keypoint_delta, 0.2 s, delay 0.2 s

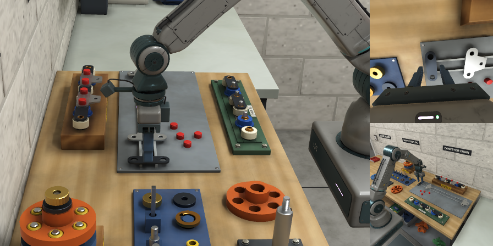R -51 662 1190, 0 100 1, -9 -1 100, 43. Base. Camera 698, 2 44 90, 100 -5 0

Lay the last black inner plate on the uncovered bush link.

R502516500 B500500500
